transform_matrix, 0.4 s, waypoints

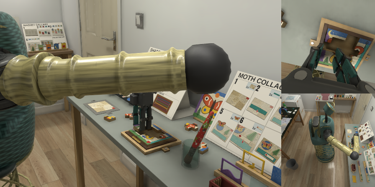R 576 -161 854, 0 0 -100, -8 -100 0, 38. Camera -67 -1032 1355, 56 76 -33, 81 -59 1
matrix: 0.996 -0.084 0.003 0.576 -0.084 -0.996 0.002 -0.161 0.003 -0.002 -1.000 0.854; gripper: 0.038

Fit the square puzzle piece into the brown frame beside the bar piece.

matrix: 0.996 -0.084 0.003 0.576 -0.084 -0.996 0.002 -0.161 0.003 -0.002 -1.000 0.844; gripper: 0.034
